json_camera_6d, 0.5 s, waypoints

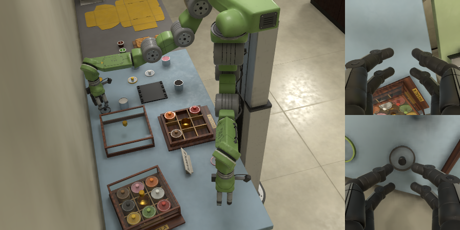R -382 -57 2020, 7 71 70, 56 55 -62, 27, tips 18 -21 146, 18 22 147, -18 21 147, -18 -21 147. L 197 312 1451, 6 71 70, -10 70 -70, 28, tips 19 22 147, 18 -22 147, -18 -21 147, -18 21 147. Base. Camera 1408, -7 -71 -70
{"right": {"position": [-0.382, -0.057, 2.020], "rotation": [0.828, -0.435, 0.354, 0.556, 0.555, -0.619], "gripper": 0.027, "thumb": [0.018, -0.021, 0.146], "index": [0.018, 0.022, 0.147], "middle": [-0.018, 0.021, 0.147], "ring": [-0.018, -0.021, 0.147]}, "left": {"position": [0.197, 0.312, 1.451], "rotation": [0.993, 0.027, -0.116, -0.101, 0.705, -0.702], "gripper": 0.028, "thumb": [0.019, 0.022, 0.147], "index": [0.018, -0.022, 0.147], "middle": [-0.018, -0.021, 0.147], "ring": [-0.018, 0.021, 0.147]}, "base": [0.000, 0.000, 0.000]}

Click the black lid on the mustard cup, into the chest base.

{"right": {"position": [-0.382, -0.037, 2.038], "rotation": [0.829, -0.428, 0.360, 0.556, 0.560, -0.613], "gripper": 0.027, "thumb": [0.018, -0.022, 0.146], "index": [0.018, 0.022, 0.147], "middle": [-0.018, 0.021, 0.147], "ring": [-0.018, -0.021, 0.147]}, "left": {"position": [0.197, 0.312, 1.451], "rotation": [0.993, 0.027, -0.117, -0.102, 0.704, -0.703], "gripper": 0.027, "thumb": [0.019, 0.022, 0.147], "index": [0.018, -0.022, 0.147], "middle": [-0.018, -0.022, 0.147], "ring": [-0.018, 0.022, 0.147]}, "base": [0.000, 0.000, 0.000]}
